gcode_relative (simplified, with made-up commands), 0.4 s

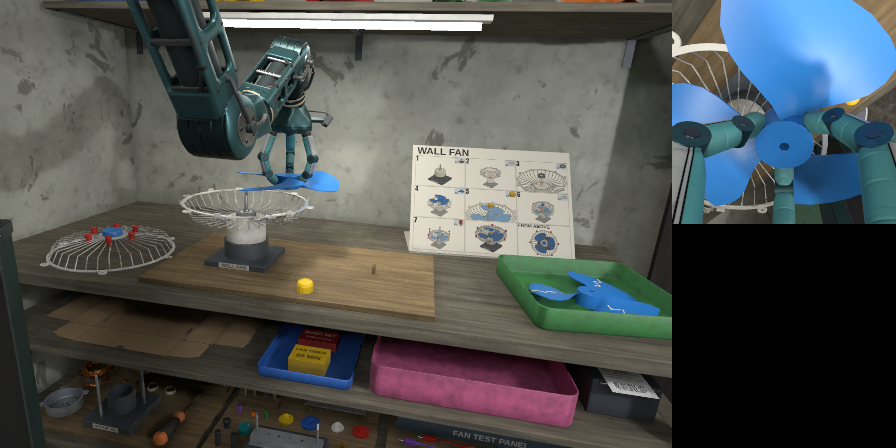R 356 386 212, 0 0 -100, -30 -95 0, 41, tips 0 -27 152, 24 14 152, -28 16 152. Base. Camera 114 -502 370, 36 89 -27, 93 -36 5

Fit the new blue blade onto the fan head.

G91 G1 X0.1 Y-1.0 Z-0.6 A0.0 B0.0 C0.0 S26.4
M100 (base) 0.0 0.0 9.6
